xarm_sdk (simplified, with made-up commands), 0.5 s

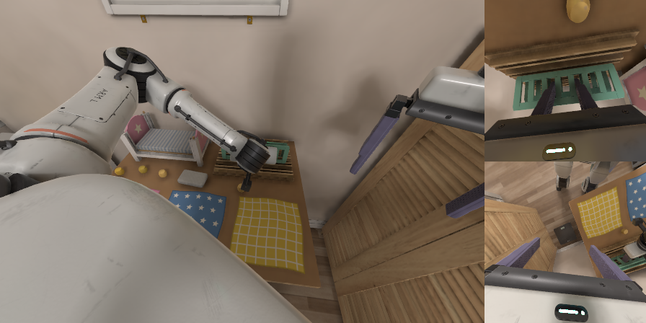R 431 -61 253, 0 0 -100, 0 100 0, 128. L 518 296 64, 65 40 -64, -53 85 0, 46. Base. Head 38 45. Camera 134 50 476, 55 43 -71, 62 -79 0
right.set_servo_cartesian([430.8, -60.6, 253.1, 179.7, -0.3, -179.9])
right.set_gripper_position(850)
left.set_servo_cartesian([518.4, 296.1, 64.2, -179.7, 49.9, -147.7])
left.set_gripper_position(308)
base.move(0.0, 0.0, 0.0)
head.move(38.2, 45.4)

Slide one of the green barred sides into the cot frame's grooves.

left.set_servo_cartesian([521.1, 297.6, 134.0, -179.6, 50.0, -147.6])
left.set_gripper_position(242)
